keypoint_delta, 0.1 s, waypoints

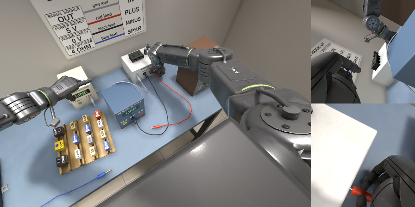R -14 629 604, -53 85 2, 77 47 43, 1, tips 13 29 90, 16 47 92, 5 38 53, -8 36 47, -18 35 43. L -289 461 355, 4 84 55, -66 43 -61, 61, tips 13 11 103, 13 -89 104, 5 -37 62, -8 -34 56, -18 -33 50. Base. Head -32 57. Camera 1465, 0 84 54, 100 0 0

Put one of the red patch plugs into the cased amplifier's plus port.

R490500510503502502497498498t504518490i504482487r500499500l500499501 L499500502505499500498503495t501499501i500501500m500500500r500500500l500500499 B500500500 E504500
